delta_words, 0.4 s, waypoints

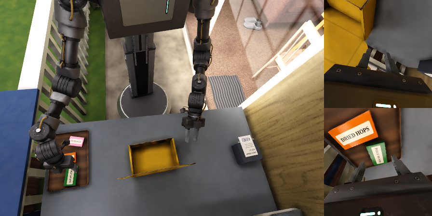R -399 947 57, 2 95 -31, 100 0 5, 75. L 222 880 212, -2 65 -76, 94 28 21, 40. Base. Camera 1023, 7 91 40, 100 -8 0

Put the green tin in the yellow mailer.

R down 54 near 18 tipaway 0 L near 1 tipaway 0 B500500500
